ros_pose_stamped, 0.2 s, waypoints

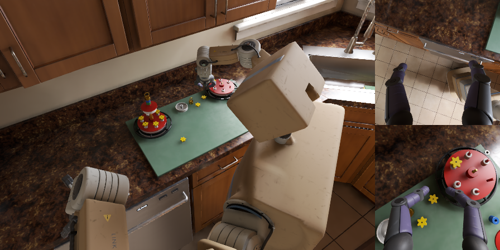R 503 -560 91, 22 -51 -83, -92 -40 1, 34, tips 0 -26 146, 0 25 147. L 408 350 294, 46 -8 -88, -17 -98 0, 126, tips 0 75 146, 0 -74 147. Base. Camera 4 473 917, 37 -61 -70, -87 -49 -4
right_pose: {position: {x: 0.5028, y: -0.5596, z: 0.0908}, orientation: {x: 0.802, y: -0.522, z: 0.240, w: 0.162}}
right_gripper: {position: 0.0343}
right_thumb: {thumb_x: 0.0000, thumb_y: -0.0258, thumb_z: 0.1457}
right_index: {index_x: 0.0000, index_y: 0.0251, index_z: 0.1466}
left_pose: {position: {x: 0.4083, y: 0.3500, z: 0.2940}, orientation: {x: 0.966, y: -0.085, z: 0.242, w: 0.020}}
left_gripper: {position: 0.1261}
left_thumb: {thumb_x: 0.0000, thumb_y: 0.0746, thumb_z: 0.1460}
left_index: {index_x: 0.0000, index_y: -0.0740, index_z: 0.1466}
base: {forward: 0.0000, left: 0.0000, turn_left: 0.000}

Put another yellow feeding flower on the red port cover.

right_pose: {position: {x: 0.5054, y: -0.5363, z: 0.0595}, orientation: {x: 0.734, y: -0.605, z: 0.233, w: 0.201}}
right_gripper: {position: 0.0344}
right_thumb: {thumb_x: 0.0000, thumb_y: -0.0249, thumb_z: 0.1457}
right_index: {index_x: 0.0000, index_y: 0.0243, index_z: 0.1465}
left_pose: {position: {x: 0.4084, y: 0.3507, z: 0.2937}, orientation: {x: 0.966, y: -0.085, z: 0.242, w: 0.021}}
base: {forward: 0.0000, left: 0.0001, turn_left: 0.000}
